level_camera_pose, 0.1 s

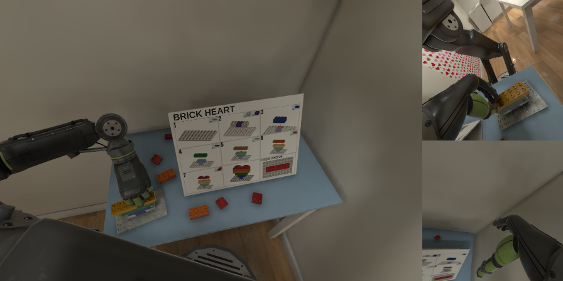R 249 101 442, 0 100 -1, 25 1 97, 96, tips 15 -12 123, 21 106 124, 4 106 125, -13 107 122, -28 104 102. L -216 547 201, 0 100 0, -38 0 92, 6, tips 15 -37 125, 24 -57 125, 6 -57 125, -10 -40 66, -22 -39 60. Base. Camera 650, 0 80 59, 100 0 0
R562525361500600499525501597096t500500500i500500500m500500500r500500500l500500500 L446637300500600500462500592006t500500500i500500500m500500500r500500500l500500500 B500500500

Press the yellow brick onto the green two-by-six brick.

R562525360 L447638300500600500462500592006t500501500
